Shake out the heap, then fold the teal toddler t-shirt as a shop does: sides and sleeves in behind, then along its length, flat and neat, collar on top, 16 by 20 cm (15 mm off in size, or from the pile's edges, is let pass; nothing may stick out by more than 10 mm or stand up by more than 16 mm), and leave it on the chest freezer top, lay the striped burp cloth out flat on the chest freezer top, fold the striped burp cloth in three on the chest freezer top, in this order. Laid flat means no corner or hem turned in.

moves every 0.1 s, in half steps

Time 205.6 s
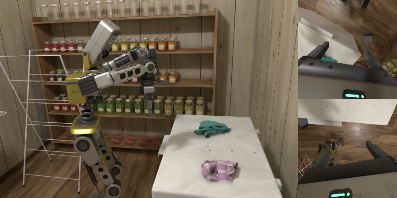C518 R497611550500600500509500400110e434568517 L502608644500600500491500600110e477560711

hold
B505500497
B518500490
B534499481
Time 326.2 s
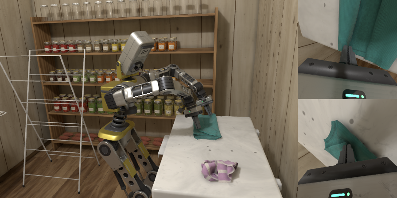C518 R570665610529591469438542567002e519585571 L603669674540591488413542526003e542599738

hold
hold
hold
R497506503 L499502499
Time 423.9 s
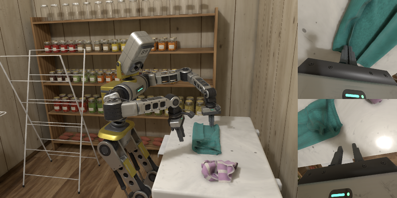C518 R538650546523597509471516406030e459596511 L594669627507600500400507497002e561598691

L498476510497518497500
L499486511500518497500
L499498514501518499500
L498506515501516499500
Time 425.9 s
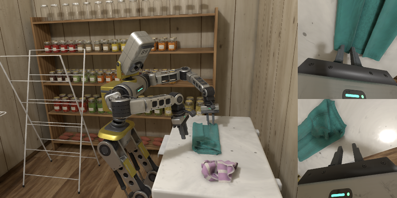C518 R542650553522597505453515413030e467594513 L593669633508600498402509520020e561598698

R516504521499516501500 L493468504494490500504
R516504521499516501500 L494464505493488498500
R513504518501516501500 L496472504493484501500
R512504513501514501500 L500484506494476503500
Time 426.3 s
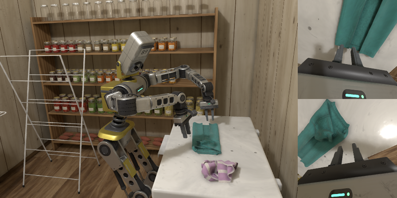C518 R545651557521598502443514419030e474593515 L592662634509599494401509509024e560595702

R511502509501514501500 L504492504493470504500
R511502506501514501500e515492508 L507494505493468504500
R510502508501514501500e511488506 L508496506493468504500
R508502506501514501500e511492506 L508496503493468504500
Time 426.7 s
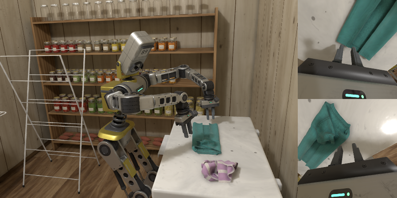C518 R547652558520598501436514425030e477591517 L594661635508599491401507488024e559595704

R510502508503514500500 L508496503493468504500
R510504508501516499500 L507496505494468505500
R511504506500516500500 L507496505494468505503e498494504
R511502506501514501500 L507496505493468504500
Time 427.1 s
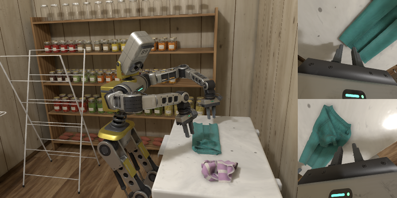C518 R550652560520598499427515434030e480591518 L595660635507599487408502462027e559595705

R510502508501514501500 L508494503493468504500
R507502507501514501500 L507494505493468504500
R508504506501514501500 L507494505493468504500
R510504508503514500500 L507496505493468504500
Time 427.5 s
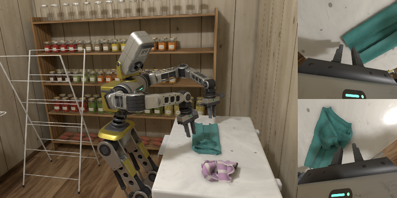C518 R552653561519598498420515442030e483590520 L597659636507598484419496441027e558594708

R510504508503514500500 L510496505493468504500
R510502508501514501500 L510496505493468504500
R510502508501514501500 L507494505493468504500
R510502508500516500500 L507494505493468504500
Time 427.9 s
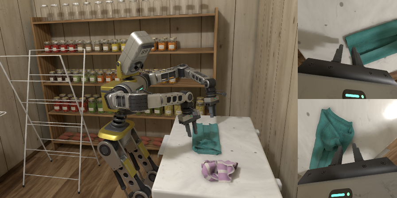C518 R553654563518598498415515450030e486591521 L598658637509598481434491426027e558595710

R510502508500514500500 L508494503493468504503
R511502506501514501500 L508496503493468504500
R510504505503514500500 L508496503494468505500
R508504506503514500500 L508494506494468505500
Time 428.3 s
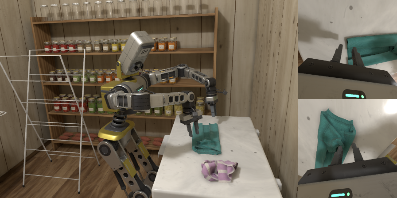C518 R556654564517598497410515459030e489591523 L600657638510597478454485413030e557595711

R510502508501514501500 L508494506493468504500e497490505
R510502508501516501500 L508496506493468504500
R507502507500512500500 L507496505494474503500
R503502503500506500500
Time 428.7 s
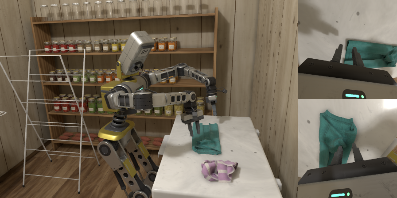C518 R557655566516599496406514469030e491591525 L602656639513596476476479405030e556593713

hold
L499500499500500500500
hold
hold
R503502503501512499500
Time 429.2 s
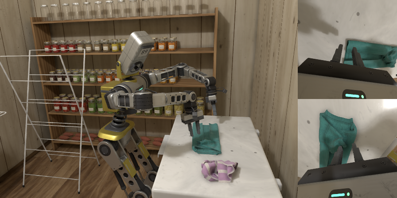C518 R557655566516599496406515470030e491591525 L602656639513596476476479405030e556593713

R505504506501526499500
R508506509501532499500
R508506509501532499500
R507506507503532497500
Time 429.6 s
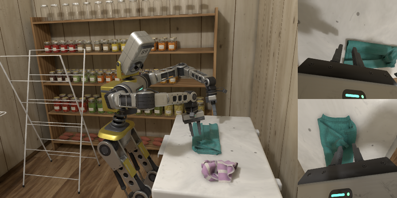C518 R559656567516598493402516493030e494591527 L602656639513596476476479405030e556593713

R504506507503532497500
R505506509501530499500
R507506507501530499500
R507506507501532499500
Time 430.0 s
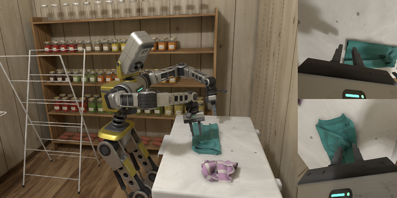C518 R560657569516598492402517513030e496591529 L602656639513596476476479405030e556593713

R507506507501532499500e512492513
R507506507501530499500
R507504507501530499500
R504506507501532499500
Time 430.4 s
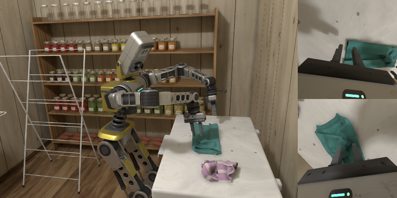C518 R562658571514598489409518538030e499590531 L602656639513596476476479405030e556593713

R505506509501532499500
R505506509500530497500
R507506507502530496500
R507506507503530497500
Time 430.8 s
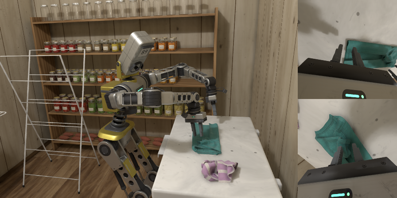C518 R563660572514598487421519558030e501591534 L602656639513596476476479405030e556593713

R505506509501532499500
R505506509501532499500
R505508506501530499500
R504518502501520499500
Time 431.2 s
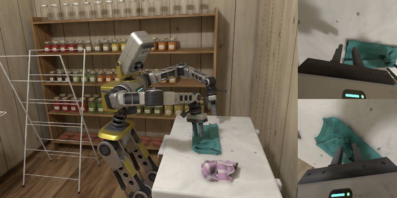C518 R564661574511598485436519575030e504592536 L602656639513596476476479405030e556593713

R504532499501510499500
R504538496501504499500
R503534497500504500500
R501522499500502500500
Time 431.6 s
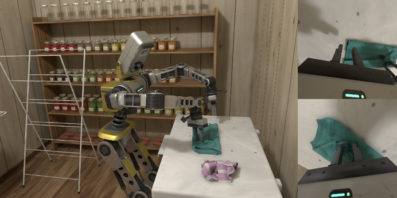C518 R565669573511598485439519577030e505595537 L602656639513596476476479405030e556593713

hold
hold
R500500500500500500490
R500500500500500500490
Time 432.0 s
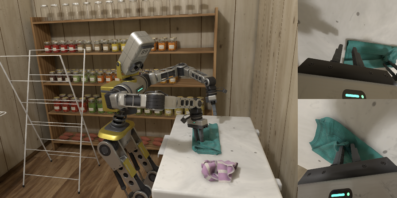C518 R565669573511598485439519577020e505596537 L602656639513596476476479405030e556593713

hold
hold
R501500499500500500492
hold
R500500500500500500503
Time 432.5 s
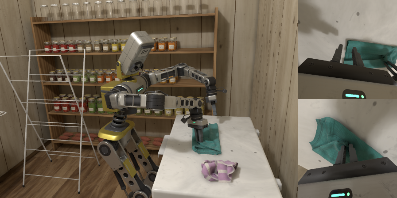C518 R565669573511598485439519577012e505596537 L602656639513596476476479405030e556593713

R500500500500500500496
hold
hold
hold
